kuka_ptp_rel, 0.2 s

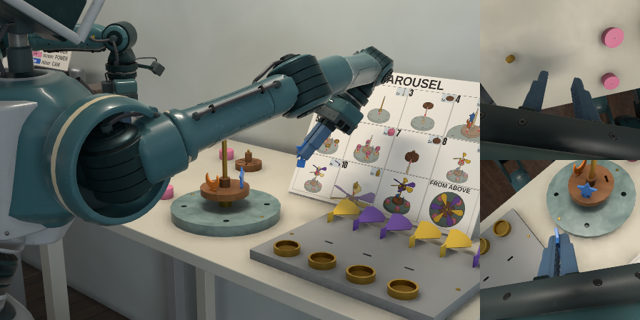R joints 106 14 -122 38 -28 115 -131, 512 -154 125, -60 28 -75, 43 91 0, 4. L joints 129 61 -116 118 -70 90 -152, 379 266 115, 0 1 -100, -42 -91 0, 34. Torso joints 263. Base. Camera -432 -1010 496, 64 71 -29, 74 -67 -1

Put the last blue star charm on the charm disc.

R: PTP_REL {A1 1.61, A2 -3.45, A3 0.36, A4 5.43, A5 4.04, A6 -4.95, A7 5.96}
R: GRIP(0.0)
L: PTP_REL {A1 0.01, A2 0.03, A3 0.00, A4 -0.05, A5 0.02, A6 0.03, A7 -0.07}
